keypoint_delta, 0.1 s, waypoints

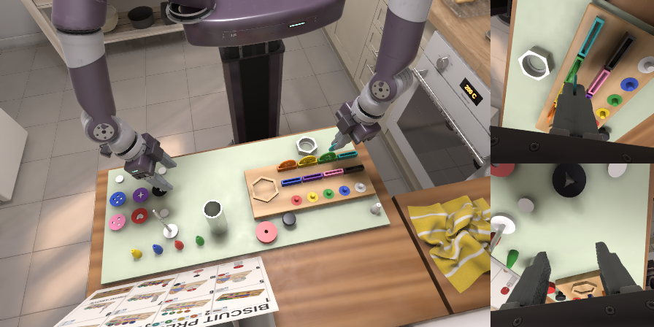R -242 657 379, 36 93 -3, 1 3 100, 58. L 208 648 456, -25 97 4, 40 14 -91, 2. Base. Camera 776, -5 85 53, 100 6 0

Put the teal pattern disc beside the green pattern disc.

R431515488454514503448512503 L533519524516502487527508481 B499500500
